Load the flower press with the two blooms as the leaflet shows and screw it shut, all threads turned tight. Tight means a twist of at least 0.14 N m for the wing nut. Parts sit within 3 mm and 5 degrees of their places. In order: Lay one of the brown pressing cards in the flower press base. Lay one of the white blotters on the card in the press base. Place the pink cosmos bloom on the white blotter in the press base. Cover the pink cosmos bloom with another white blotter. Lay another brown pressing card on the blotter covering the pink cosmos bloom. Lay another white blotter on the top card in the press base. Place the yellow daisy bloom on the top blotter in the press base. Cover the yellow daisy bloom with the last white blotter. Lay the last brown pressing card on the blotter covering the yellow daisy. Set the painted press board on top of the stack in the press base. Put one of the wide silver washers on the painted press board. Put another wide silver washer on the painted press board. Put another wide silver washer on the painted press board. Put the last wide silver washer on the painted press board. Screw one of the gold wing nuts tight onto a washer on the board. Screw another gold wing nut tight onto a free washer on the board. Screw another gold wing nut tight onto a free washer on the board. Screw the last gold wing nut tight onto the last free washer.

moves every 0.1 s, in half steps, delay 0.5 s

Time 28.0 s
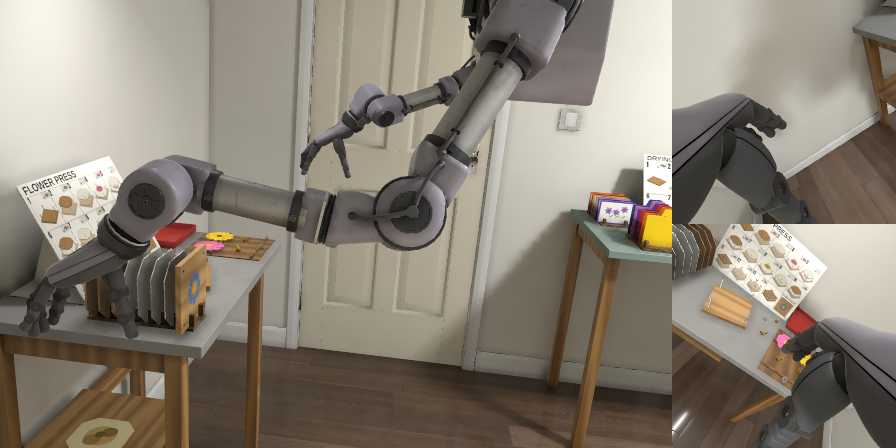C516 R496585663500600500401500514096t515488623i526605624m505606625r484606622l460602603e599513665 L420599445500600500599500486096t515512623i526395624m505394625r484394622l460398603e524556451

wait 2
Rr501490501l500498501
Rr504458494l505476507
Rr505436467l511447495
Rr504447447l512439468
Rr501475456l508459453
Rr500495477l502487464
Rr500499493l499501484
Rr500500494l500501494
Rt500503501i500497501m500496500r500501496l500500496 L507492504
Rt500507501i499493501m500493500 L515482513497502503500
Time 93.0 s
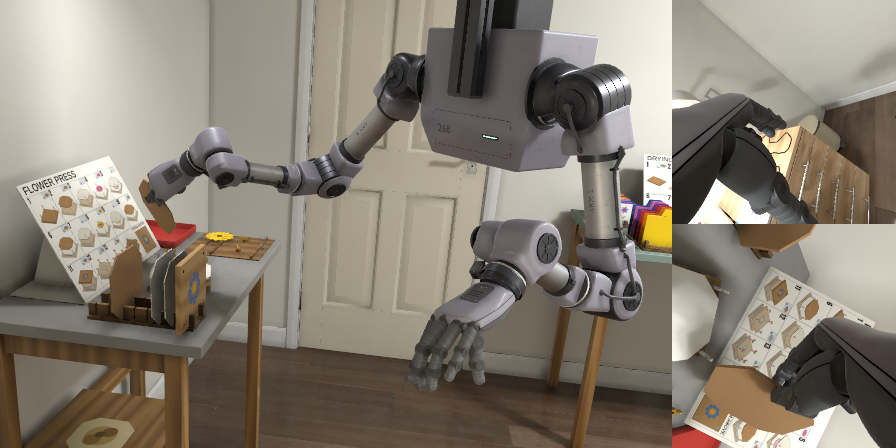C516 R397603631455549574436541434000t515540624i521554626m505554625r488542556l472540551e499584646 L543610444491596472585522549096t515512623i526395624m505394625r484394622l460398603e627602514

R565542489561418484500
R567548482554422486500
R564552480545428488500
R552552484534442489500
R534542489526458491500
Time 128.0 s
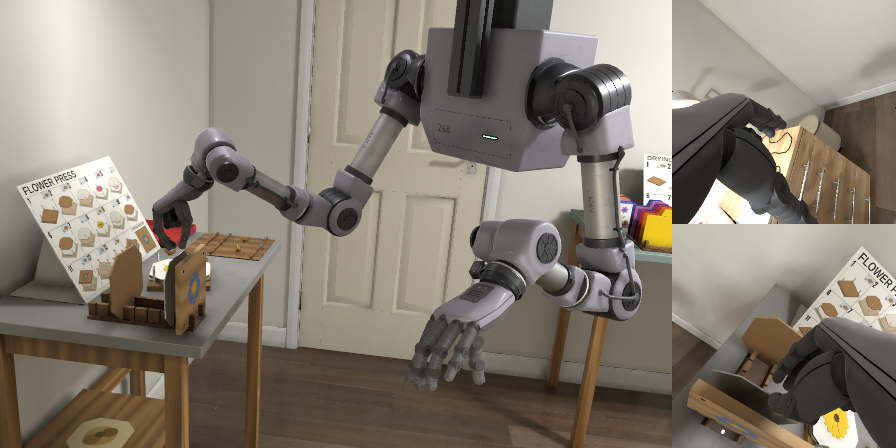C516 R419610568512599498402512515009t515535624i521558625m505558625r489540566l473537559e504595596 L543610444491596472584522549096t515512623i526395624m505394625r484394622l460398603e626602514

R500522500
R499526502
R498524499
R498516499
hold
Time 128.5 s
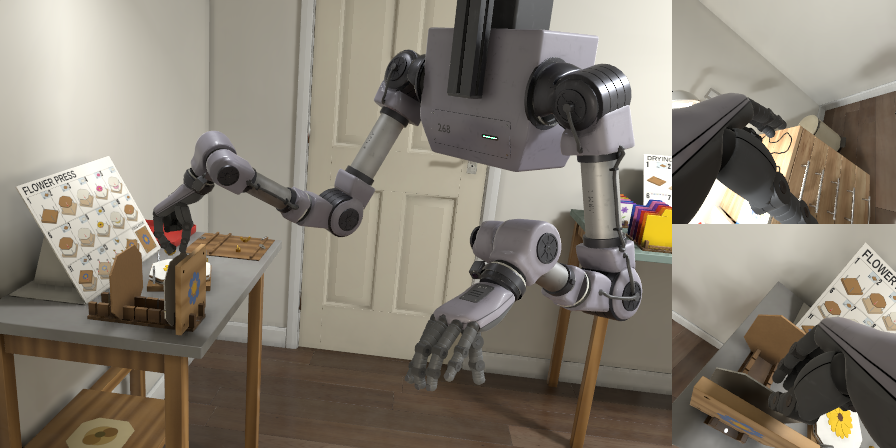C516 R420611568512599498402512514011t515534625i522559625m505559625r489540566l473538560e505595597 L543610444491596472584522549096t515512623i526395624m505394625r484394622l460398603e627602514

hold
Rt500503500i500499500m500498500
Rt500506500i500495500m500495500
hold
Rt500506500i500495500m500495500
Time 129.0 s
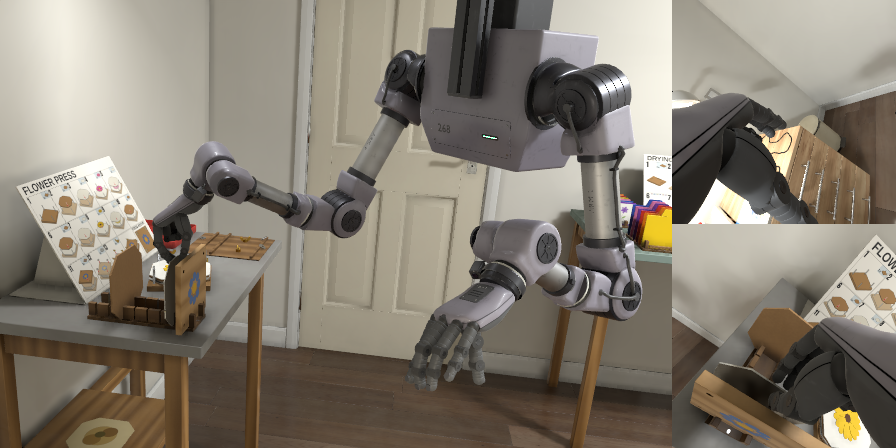C516 R419617568512599498402512514011t515534625i522559625m505559625r489540566l473538560e506596598 L543610444491596472584522549096t515512623i526395624m505394625r484394622l460398603e627602514

Rt500505500i500495500m500495500
Rt501505498i500498499m500498499r500500499
Rt501510496i500496498m500496497r500500497l500500498
Rt502515493i500495497m500495496
Rt502514495r500500497l500500497
R500498500i499493497m500493497r500500497
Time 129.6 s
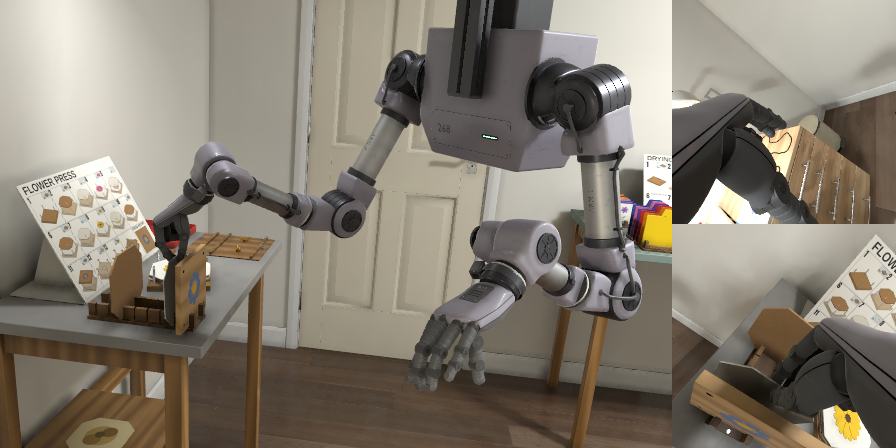C516 R419617568512599498402512514000t515539625i521555626m505554626r489540566l473538560e506596598 L543610444491596472584522549096t515512623i526395624m505394625r484394622l460398603e627602514

R500482500501500504500l500500498
R502464501502500509500r500500497l500500498
R503446505503500513500
R505434512503500513500r500501497l500500498
R506428522502500509500
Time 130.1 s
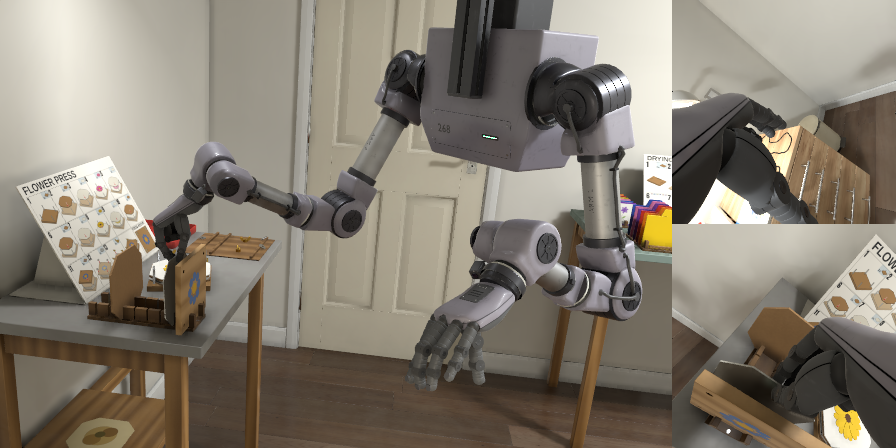C516 R419617568512599498402512514000t515541624i521554625m505554625r489540563l473538557e506596598 L543610444491596472584522549096t515512623i526395624m505394625r484394622l460398603e627602514

R505428533500500506500m500494497r500501497l500501498
R503432542501498502500
R503444549506494500500
R501470563520480502500r500501499l500501498
R499500577535464501500
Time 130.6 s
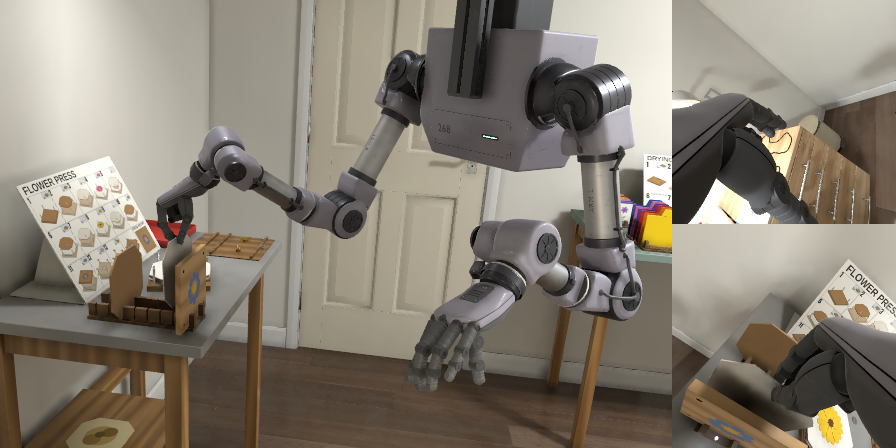C516 R420605569503600500401503514000t515541624i521554625m505553625r488541559l473538554e507596597 L543610444491596472584522549096t515512623i526395624m505394625r484394622l460398603e627602514

R499532585548450501500
R496550588558442502500
R495562590565434499500
R497558591569428499500
R499554593574422496500
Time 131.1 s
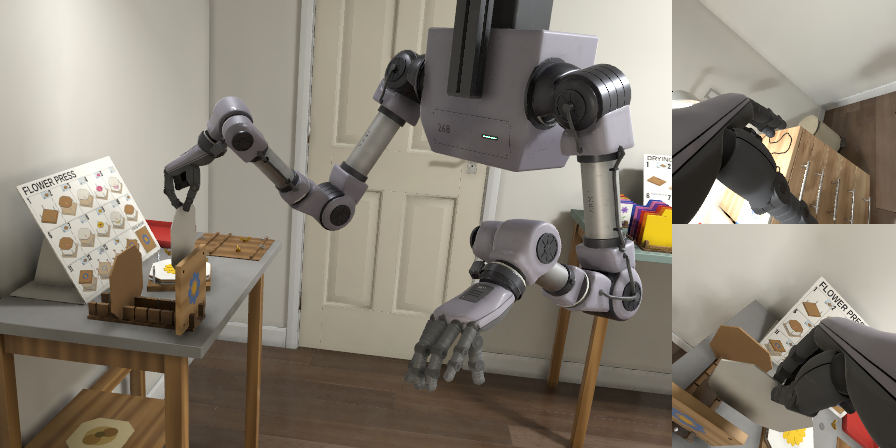C516 R420592583500600509400499504000t515541624i521554625m505553625r488542556l473539552e501594607 L543610444491596472584522549096t515512623i526395624m505394625r484394622l460398603e627602514

R500550596581416494500
R501544585581414494500
R501540579583410492500
R502534565582410490500
R503530555580408489500
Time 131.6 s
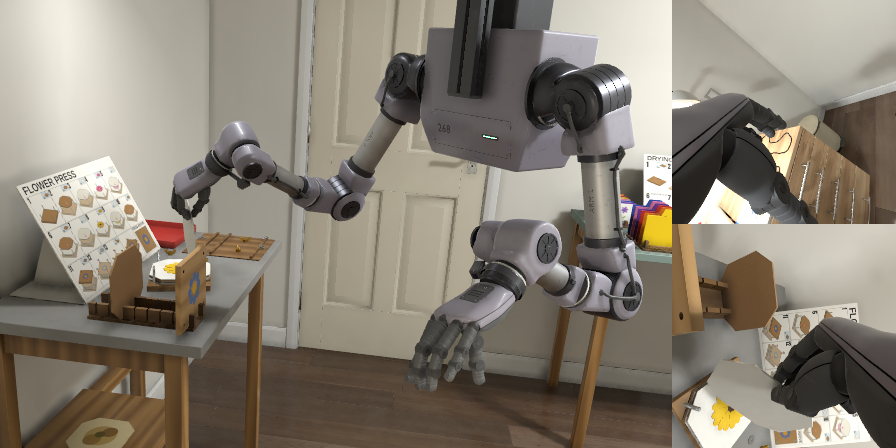C516 R419604608480580556414513451000t515541624i521554625m505553625r488542556l472539551e507595632 L543610444491596472584522549096t515512623i526395624m505394625r484394622l460398603e627602514

R510528540576408490500
R512528530574410490500
R518528518567414490500
R521528508560418492500
R522532502550426491500
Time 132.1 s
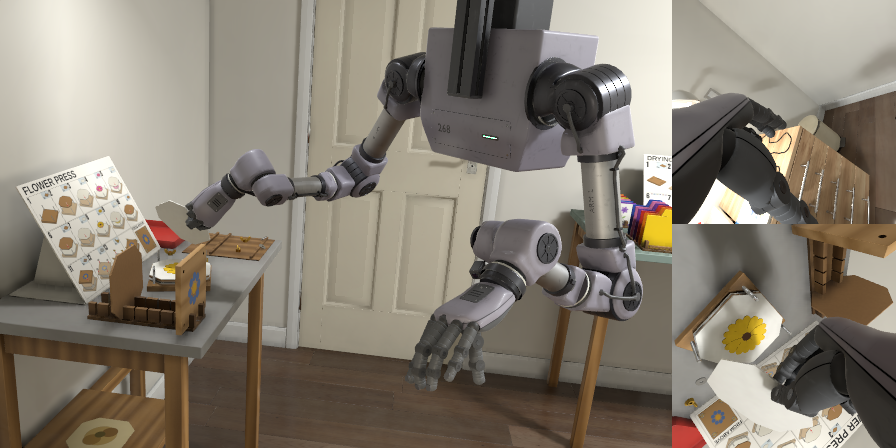C516 R417613628432535565468565431000t515541624i521554625m505553625r488542556l472539551e518586659 L543610444491596472585522549096t515512623i526395624m505394625r484394622l460398603e627602514

R523540498543436493500
R520542495533450495500
R518540495520466495500
R509524498509484498500
hold
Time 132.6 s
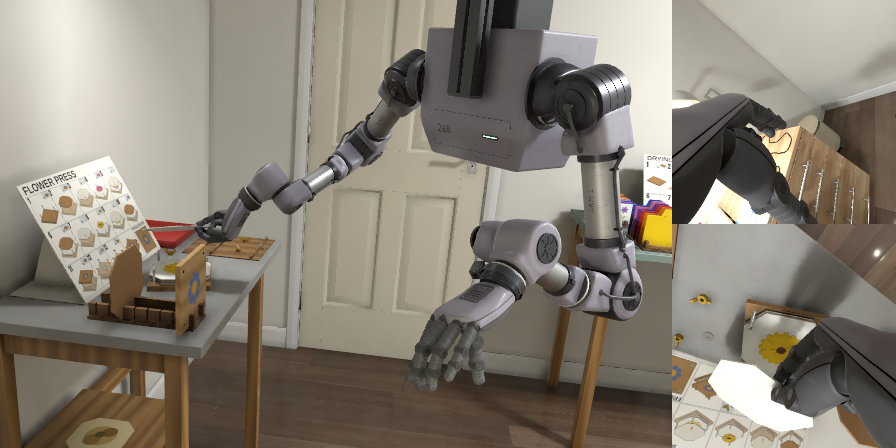C516 R420620632402516511514596478000t515541624i521554625m505553625r488542556l472539551e522568678 L543610444491596472585522549096t515512623i526395624m505394625r484394622l460398603e627602514

hold
hold
R498506501504498501500
R499516502507496504500
R499530502507498504500
